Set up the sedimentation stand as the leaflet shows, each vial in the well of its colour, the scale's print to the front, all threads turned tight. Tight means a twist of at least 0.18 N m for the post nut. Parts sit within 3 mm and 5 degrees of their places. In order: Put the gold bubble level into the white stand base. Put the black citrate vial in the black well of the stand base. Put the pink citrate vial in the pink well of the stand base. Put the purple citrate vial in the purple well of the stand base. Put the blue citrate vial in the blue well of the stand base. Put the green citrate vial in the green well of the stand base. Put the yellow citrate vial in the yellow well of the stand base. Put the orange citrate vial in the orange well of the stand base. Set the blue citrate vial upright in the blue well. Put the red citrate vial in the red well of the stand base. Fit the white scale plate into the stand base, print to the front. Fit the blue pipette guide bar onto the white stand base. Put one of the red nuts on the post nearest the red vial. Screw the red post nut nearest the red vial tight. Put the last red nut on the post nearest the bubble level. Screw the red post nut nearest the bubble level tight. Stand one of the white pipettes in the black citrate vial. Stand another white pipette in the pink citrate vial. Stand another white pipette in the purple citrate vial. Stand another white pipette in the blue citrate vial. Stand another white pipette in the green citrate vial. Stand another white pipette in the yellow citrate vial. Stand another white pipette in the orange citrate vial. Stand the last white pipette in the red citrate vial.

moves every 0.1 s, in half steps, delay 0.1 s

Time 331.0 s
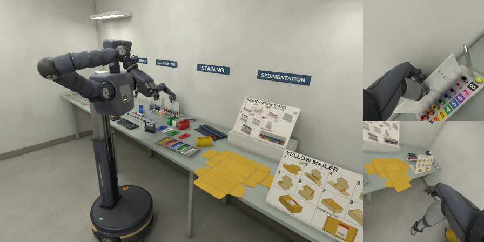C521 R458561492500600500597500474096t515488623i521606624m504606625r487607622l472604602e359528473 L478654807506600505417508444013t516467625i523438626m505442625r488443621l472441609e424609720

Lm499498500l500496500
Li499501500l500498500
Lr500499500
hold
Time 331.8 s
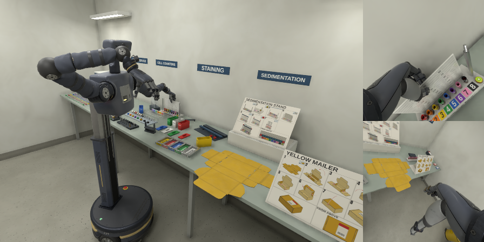C521 R458561492500600500597500474096t515488623i521606624m504606625r487607622l472604602e359528473 L478654807506600505417508444013t515467625i521439625m504440625r488439621l472437609e424609720

hold
hold
hold
hold
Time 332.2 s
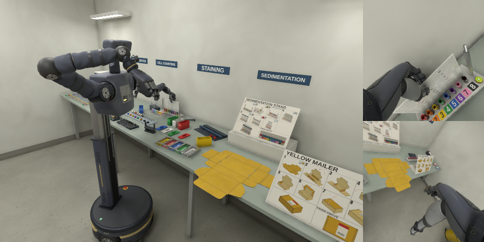C521 R458561492500600500597500474096t515488623i521606624m504606625r487607622l472604602e359528473 L478654807506600505417508444013t515467625i521439625m504440625r488439621l472437609e424609720

hold
hold
Lt500507500i500493500m500493500r500493500l500493500
hold
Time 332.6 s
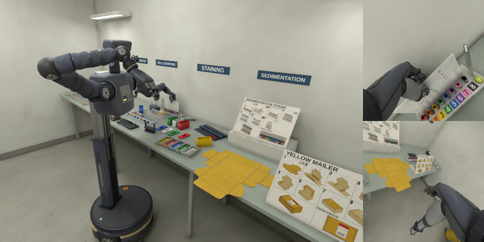C521 R458561492500600500597500474096t515488623i521606624m504606625r487607622l472604602e359528473 L478654807506600505417508444016t515469625i521438625m504438625r488437621l472435609e424609720

Lt500505500i500495500
hold
hold
hold
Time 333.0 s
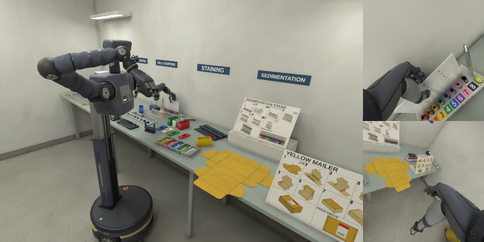C521 R458561492500600500597500474096t515488623i521606624m504606625r487607622l472604602e359528473 L478654807506600505417508444026t515474625i521433625m504433625r488432621l473430609e424609720

hold
hold
L500484500
L500468500
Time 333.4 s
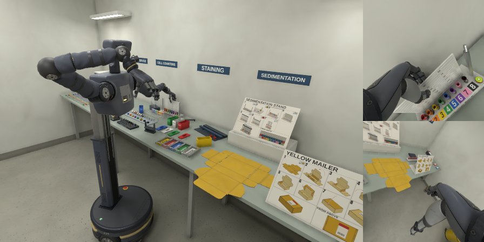C521 R458561492500600500597500474096t515488623i521606624m504606625r487607622l472604602e359528473 L478653807506600505417508444026t515474625i521433625m504433625r488432621l473430609e424609720

L500454500
L500454498
L505462492
L514476481
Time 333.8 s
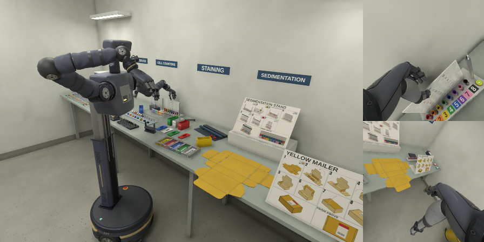C521 R458561492500600500597500474096t515488623i521606624m504606625r487607622l472604602e359528473 L478645807506600506417508444026t515474625i521433625m504433625r488432621l473430609e423608721

L531480461
L545478442
L556478427
L561478419498500500500
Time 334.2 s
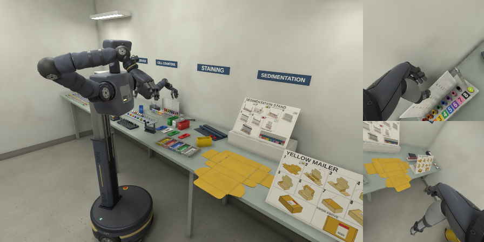C521 R458561492500600500597500474096t515488623i521606624m504606625r487607622l472604602e359528473 L487639796506600506417508444026t515474625i521433625m504433625r488432621l473430609e423616717

L563480416
L565486416
L565492416498502502500
L565496416
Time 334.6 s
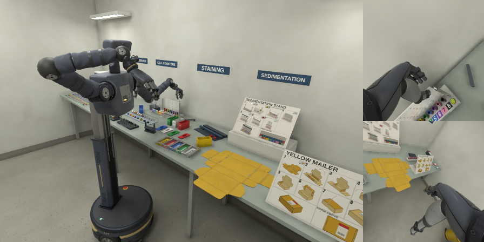C521 R458561492500600500597500474096t515488623i521606624m504606625r487607622l472604602e359528473 L501636777505600505417507444026t515474625i521433625m504433625r488432621l473430609e427621711

L563500416496500500500
L563504414496500500500e520512480
L563508414
L563512416
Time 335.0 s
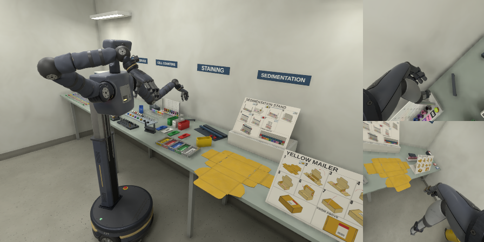C521 R458561492500600500597500474096t515488623i521606624m504606625r487607622l472604602e359527473 L515637759504600504417506444026t515474625i521433625m504433625r488432621l473430609e431624707

L561518417498502502500
L561522417
L561524417
L559528417498500500500
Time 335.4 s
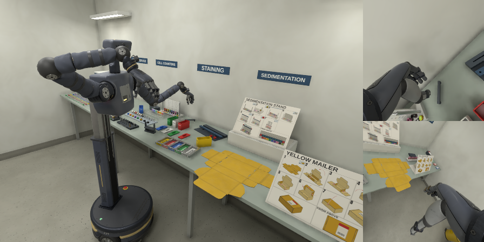C521 R458561492500600500597500474096t515488623i521606624m504606625r487607622l472604602e359527473 L528641741503600503417504445026t515474625i521433625m504433625r488432621l473430609e438627701

L559532419
L559534419498500502500
L557538419
L556540421498500500500
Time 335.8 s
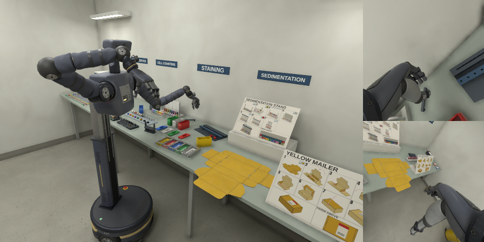C521 R458561492500600500597500474096t515488623i521606624m504606625r487607622l472604602e359527473 L541649723502600502417503445026t515474625i521433626m504433625r488432621l473430609e447629692

L556544421
L556544421498502500500
L554548421
L554548423498500500500
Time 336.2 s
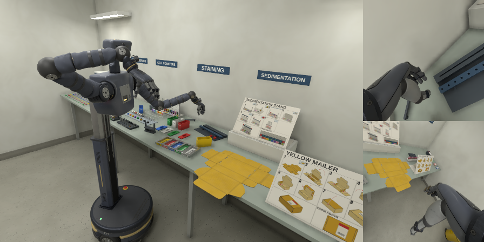C521 R458561492500600500597500474096t515488623i521606624m504606625r487607622l472604602e359527473 L553659706501600501416501445026t515474625i521433626m504433625r488432621l473430609e455630682

L554550425
L552550425500500502500
L548550428
L545546434
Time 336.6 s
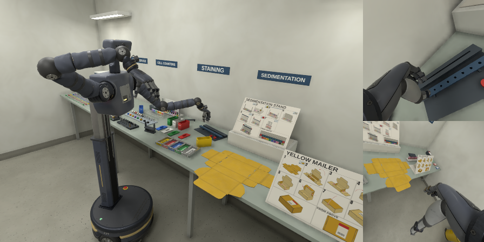C521 R458561492500600500597500474096t515488623i521606624m504606625r487607622l472604602e359527473 L564670690499600500416500445026t515474625i521433626m504433625r488432621l473430609e464627670

L534536451
L521524468
L511512485
hold
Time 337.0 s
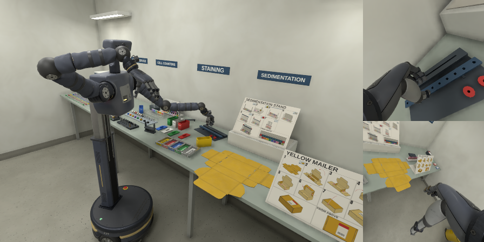C521 R458561492500600500597500474096t515488623i521606624m504606625r487607622l472604602e359527473 L570675683500600501416500445026t515474625i521433626m504433625r488432621l473430609e469624665

hold
L498500500
hold
Lt500504501i500494502m500497501r500501500
Lt500516502i501482502m501488502r501512493l501506499
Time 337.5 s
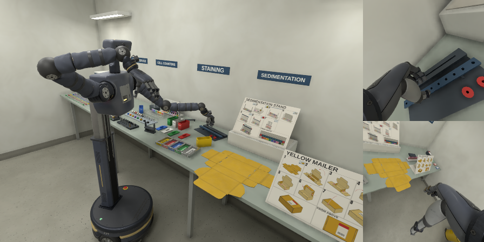C521 R458561492500600500597500474096t515488623i521606624m504606625r487607622l472604602e359527473 L570675682500600501416500445026t515474625i521432626m504433625r488432621l473430609e469624665

Lt500528500i502472500m501474502r502525476l504520489
Lt500532498i502473498m502469500r502526456l507531468
Lt501523497i501483498m502474498r502514459l505523459
Li501490498r501503476l501507468
